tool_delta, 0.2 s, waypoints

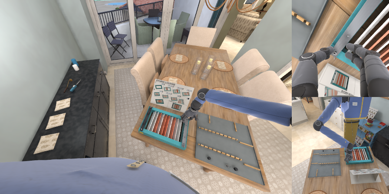R 397 881 463, 1 100 0, -98 1 -19, 35, tips 0 -31 178, 15 27 178, -15 26 178. Base. Camera 975, 0 76 65, 100 1 0

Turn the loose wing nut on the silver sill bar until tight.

R499524501500500500499t500501500i500500500m500500500 B500500500
